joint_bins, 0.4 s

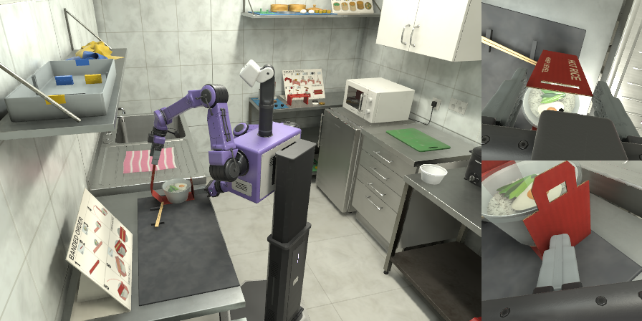R joints 80 2 57 117 -37 111 81, 385 108 46, 86 36 -37, 39 -92 0, 0. L joints 164 -12 -2 106 12 -58 77, 508 260 255, 16 24 -96, 84 -54 0, 80. Torso joints 782. Base. Camera -748 1169 986, 56 -70 -44, -78 -63 1

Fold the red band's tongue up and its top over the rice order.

128 128 128 128 128 128 128 0 131 142 172 155 128 140 158 207 128 128 128 128
